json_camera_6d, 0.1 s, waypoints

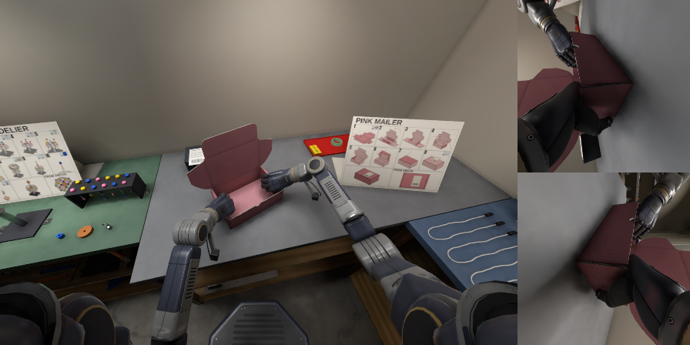R 48 54 766, -34 6 94, -86 38 -34, 10, tips 14 34 124, 21 58 125, 4 59 124, -13 59 121, -27 61 109. L -150 141 683, -37 7 93, -85 38 -37, 11, tips 16 -33 124, 21 -58 125, 4 -60 124, -13 -58 122, -28 -59 109. Base. Head 0 47. Camera 1424, 0 -68 -73
{"right": {"position": [0.048, 0.054, 0.766], "rotation": [0.376, 0.923, 0.081, -0.861, 0.380, -0.339], "gripper": 0.010, "thumb": [0.014, 0.034, 0.124], "index": [0.021, 0.058, 0.125], "middle": [0.004, 0.059, 0.124], "ring": [-0.013, 0.059, 0.121], "little": [-0.027, 0.061, 0.109]}, "left": {"position": [-0.150, 0.141, 0.683], "rotation": [0.381, 0.921, 0.080, -0.847, 0.383, -0.368], "gripper": 0.011, "thumb": [0.016, -0.033, 0.124], "index": [0.021, -0.058, 0.125], "middle": [0.004, -0.060, 0.124], "ring": [-0.013, -0.058, 0.122], "little": [-0.028, -0.059, 0.109]}, "base": [0.000, 0.000, 0.000], "head": [0.000, 0.820]}

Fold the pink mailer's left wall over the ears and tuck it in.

{"right": {"position": [0.049, 0.054, 0.768], "rotation": [0.372, 0.924, 0.087, -0.856, 0.378, -0.354], "gripper": 0.024, "thumb": [0.015, 0.027, 0.124], "index": [0.021, 0.066, 0.125], "middle": [0.004, 0.066, 0.124], "ring": [-0.013, 0.067, 0.121], "little": [-0.027, 0.069, 0.109]}, "left": {"position": [-0.149, 0.143, 0.684], "rotation": [0.375, 0.923, 0.086, -0.853, 0.380, -0.358], "gripper": 0.023, "thumb": [0.015, -0.027, 0.124], "index": [0.021, -0.066, 0.126], "middle": [0.004, -0.066, 0.125], "ring": [-0.013, -0.068, 0.122], "little": [-0.029, -0.069, 0.109]}, "base": [0.000, 0.000, 0.000], "head": [-0.017, 0.816]}
